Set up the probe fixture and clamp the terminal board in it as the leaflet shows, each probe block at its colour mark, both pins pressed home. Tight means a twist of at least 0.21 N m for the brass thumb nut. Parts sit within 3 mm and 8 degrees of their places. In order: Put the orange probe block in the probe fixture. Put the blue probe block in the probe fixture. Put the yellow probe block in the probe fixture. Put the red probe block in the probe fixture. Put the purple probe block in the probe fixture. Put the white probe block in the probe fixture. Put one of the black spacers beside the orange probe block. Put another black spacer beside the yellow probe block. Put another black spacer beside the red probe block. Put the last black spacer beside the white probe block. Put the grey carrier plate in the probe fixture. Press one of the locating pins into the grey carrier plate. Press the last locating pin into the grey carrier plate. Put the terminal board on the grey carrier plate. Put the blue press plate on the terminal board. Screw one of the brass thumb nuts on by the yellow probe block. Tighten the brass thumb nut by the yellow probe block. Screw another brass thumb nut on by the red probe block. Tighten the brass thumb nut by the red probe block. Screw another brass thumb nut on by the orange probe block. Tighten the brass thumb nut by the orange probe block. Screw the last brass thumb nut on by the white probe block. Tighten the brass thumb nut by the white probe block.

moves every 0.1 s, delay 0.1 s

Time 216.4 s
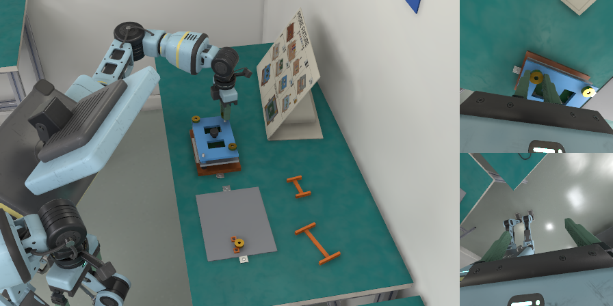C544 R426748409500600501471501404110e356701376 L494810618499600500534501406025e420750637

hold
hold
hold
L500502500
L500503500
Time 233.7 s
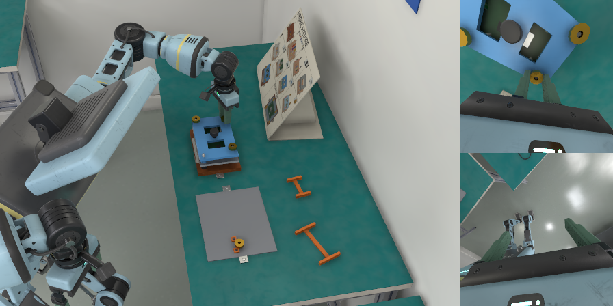C544 R426748409500600501471501404110e356701376 L494814617500600500460500592025e420751637

L501499500500541500500
L501499500500520500500
hold
hold
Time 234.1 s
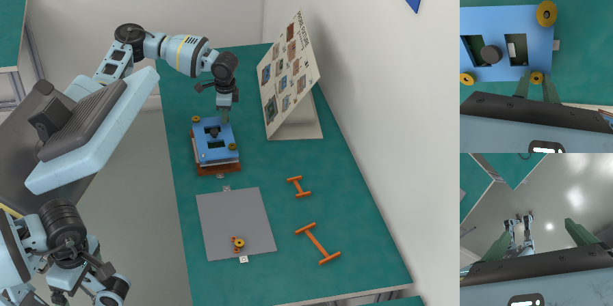C544 R426748409500600501471501404110e356701376 L494814618499600500507500600025e420752637

L500499500500499500511
hold
hold
L500500500500500500500
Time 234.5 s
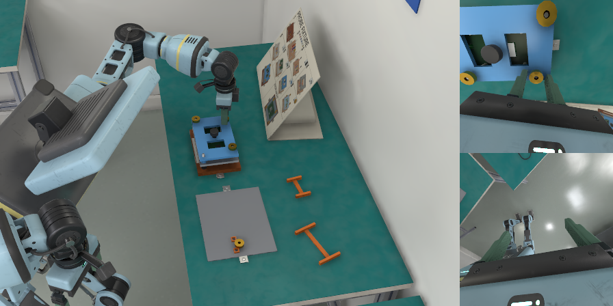C544 R426748409500600501471501404110e356701376 L494813618500600500506500600036e420752637

L500501500500496500500
L500501500500477500500
L500500500500457500500
L500500500500447500500
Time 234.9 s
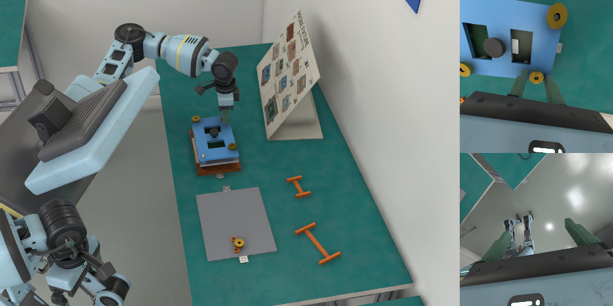C544 R426748409500600501471501404110e356701376 L494813618500600500483500599036e420752637

L500500500500445500500
L500500500500445500500e500501500
L500500500500445500500
L500500500500445500500
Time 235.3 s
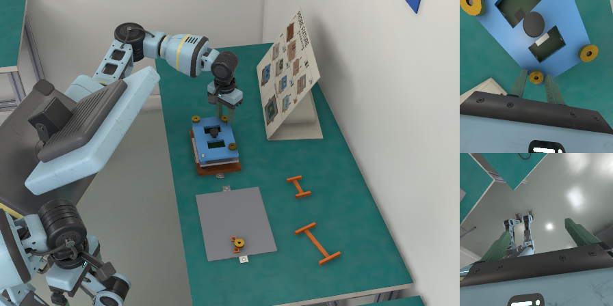C544 R426748409500600501471501404110e356701376 L494814618500600500417500555036e420751637

L500500500500445500500
L500500500500445500500e501502500
L500500500500445500500
L500500500500445500500
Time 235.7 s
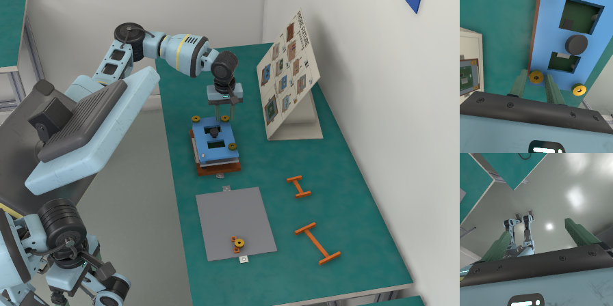C544 R426748409500600501471501404110e356701376 L494813618500600500403500476036e420751637

L500500500500445500500
L500500500500445500500
L500500500500445500500e501503500
L500500500500445500500
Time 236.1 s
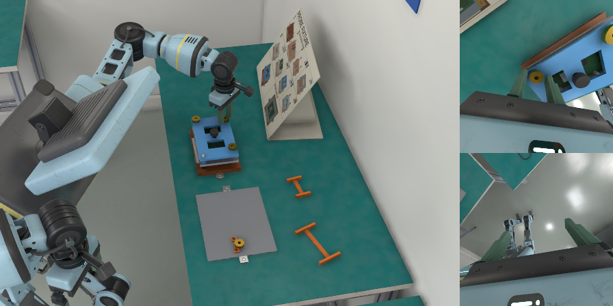C544 R426748409500600501471501404110e356701376 L494813618500600500452500413036e420751637

L500500500500445500500
L500500500500445500500
L500500500499445500500
L500500500499445500500
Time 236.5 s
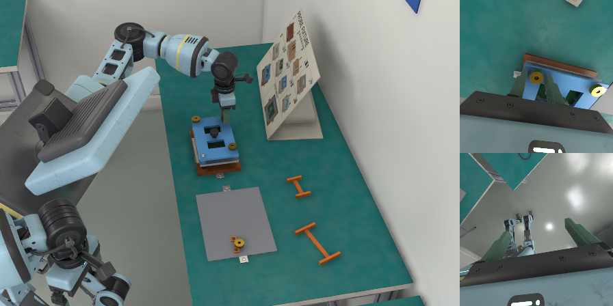C544 R426748409500600501471501404110e356701376 L494813618500600500531500405036e420751637

L500500500500445500500
L500500500500445500500e501502500
L500500500500445500500
L500500500500445500500
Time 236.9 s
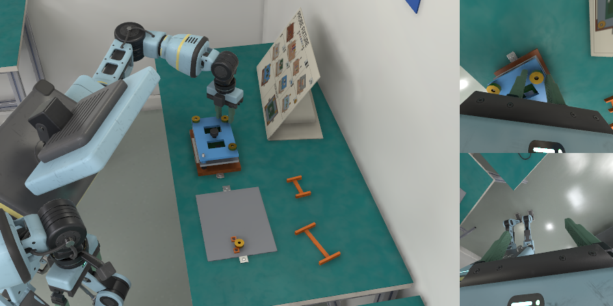C544 R426748409500600501471501404110e356701376 L494813618500600500591500458036e420751637

L500500500500445500500
L500500500500445500500
L500500500500447500500e500501500
L500500500500460500500
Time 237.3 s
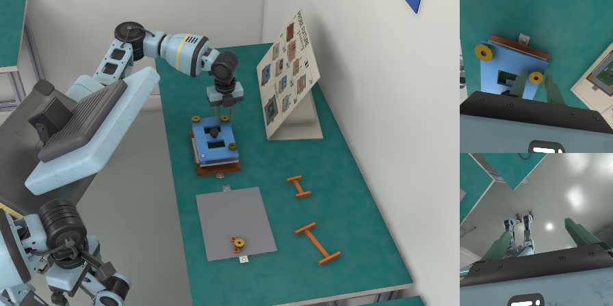C544 R426748409500600501471501404110e356701376 L494813618500600500592500538036e420750636

L500501500500475500500
L500501500500488500500
hold
hold
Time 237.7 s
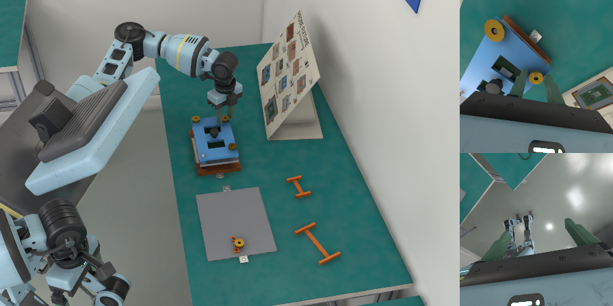C544 R426748409500600501471501404110e356701376 L494814618500600500575500566036e420750636

L500500500500500500464
hold
hold
L500500500
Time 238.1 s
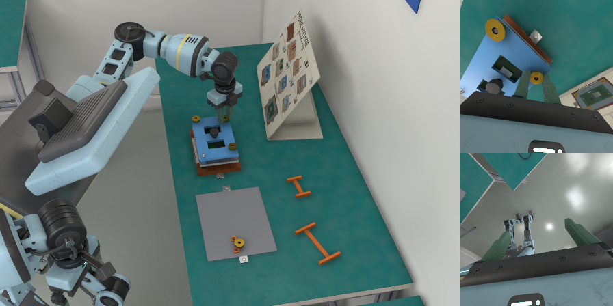C544 R426748409500600501471501404110e356701376 L494814618500600500575500566025e420750636

L500500500500504500500
L500500500500523500500
L500500500500544500500
L500500500500553500500
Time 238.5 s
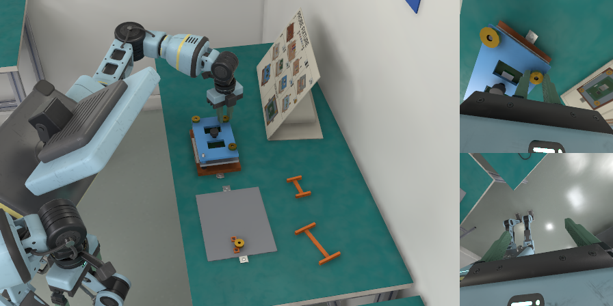C544 R426748409500600501471501404110e356701376 L494814618500600500588500547025e420750636

L500500500500555500500e498503501
L500500500500555500500
L500500500500555500500
L500500500500555500500
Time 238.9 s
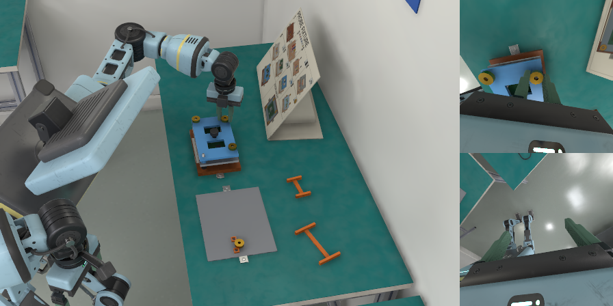C544 R426748409500600501471501404110e356701376 L494814618500600500595501468025e420751637

L500500500500555500500
L500500500500556500500
L500500500500556500500e500501500
L500500500500555500500
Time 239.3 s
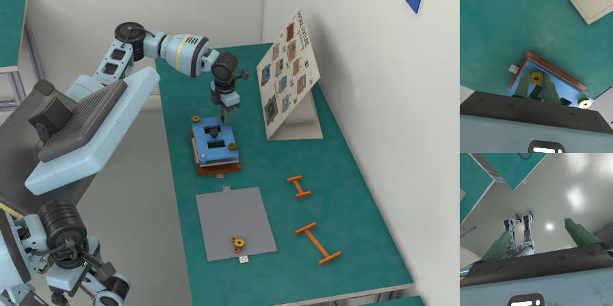C544 R426748409500600501471501404110e356701376 L495814618500600500540500408025e420750636

L500500500500555500500
L500500500500555500500
L500499500500555500500e498504501
L500499500500555500500
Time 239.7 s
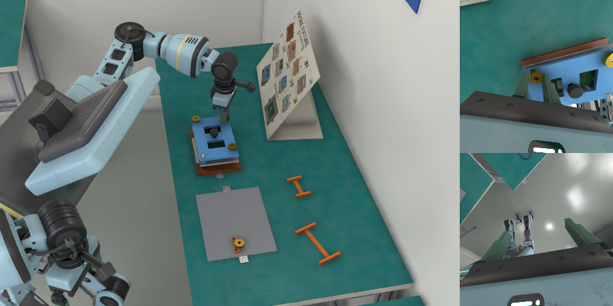C544 R426748409500600501471501404110e356701376 L495814617500600500460500408025e420750636

L500499500500555500500
L500499501500555500500
L500499501500556500500
L500499501500556500500
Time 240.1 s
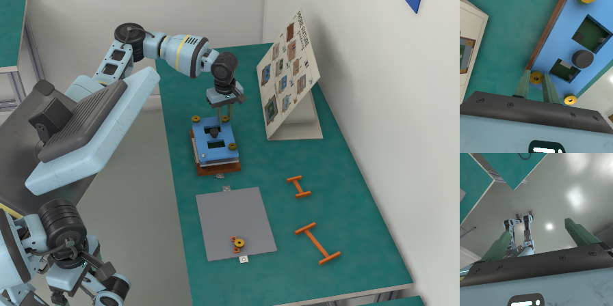C544 R426748409500600501471501404110e356701376 L494814617500600500406500467025e420751637

L500499501500555500500
L500499501500555500500
L500499501500555500500e501502500
L500499501500555500500
